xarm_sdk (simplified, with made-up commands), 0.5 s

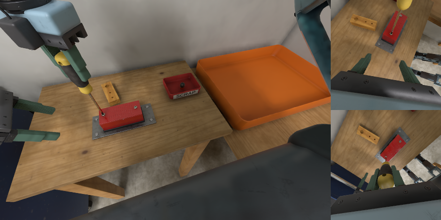R 476 92 216, 1 -1 -100, -57 -82 1, 31. L 450 205 108, 15 -55 -82, -96 -26 0, 80. Base. Camera 197 -22 400, 56 -17 -81, -30 -96 0
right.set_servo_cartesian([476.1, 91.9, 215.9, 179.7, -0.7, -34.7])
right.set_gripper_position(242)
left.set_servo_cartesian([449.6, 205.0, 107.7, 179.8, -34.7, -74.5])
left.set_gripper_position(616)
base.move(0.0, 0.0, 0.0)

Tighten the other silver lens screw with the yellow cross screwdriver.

right.set_servo_cartesian([475.4, 91.3, 210.9, 178.6, -0.9, -79.6])
right.set_gripper_position(0)
left.set_servo_cartesian([450.1, 204.9, 108.1, 179.8, -34.7, -74.5])
base.move(0.0, -0.1, 0.0)
